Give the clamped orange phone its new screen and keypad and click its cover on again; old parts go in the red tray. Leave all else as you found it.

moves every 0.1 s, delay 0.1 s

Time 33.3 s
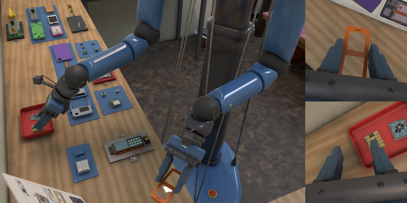C541 R401682429437576487494512599051e493629494 L509672360455565438419500558047e597629447

R527502477494523487500
R528501477494523486500
R528501477495523486500
R528502476495523487500
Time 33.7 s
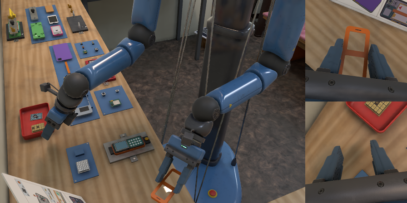C541 R412683420449586499527517595051e488626484 L509672360455565438419500559047e597629447

R529502475494524487500
R529501475494524486500
R528500475494523487500
R529500475494523487500
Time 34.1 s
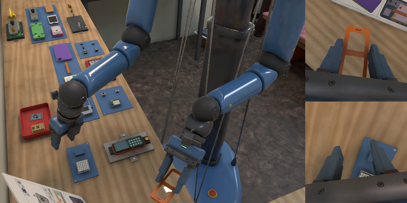C541 R427684408471595507566514574051e484622472 L509672360455565438419500559047e597629447

R529501475494523487500
R526505476494521488500
R523510479495518489500
R514513487497511493500
